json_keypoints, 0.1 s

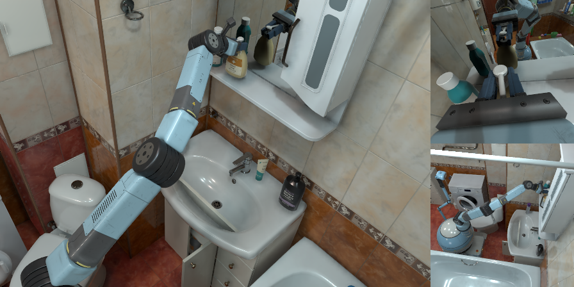R 1098 187 1087, 94 9 -33, 10 -100 0, 27. Camera 106 -637 1780, 54 48 -69, 72 -68 9
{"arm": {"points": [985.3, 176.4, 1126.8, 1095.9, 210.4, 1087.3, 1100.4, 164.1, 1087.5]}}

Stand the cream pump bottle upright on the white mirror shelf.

{"arm": {"points": [985.0, 176.2, 1125.7, 1096.9, 197.6, 1086.4, 1098.9, 176.7, 1086.5]}}
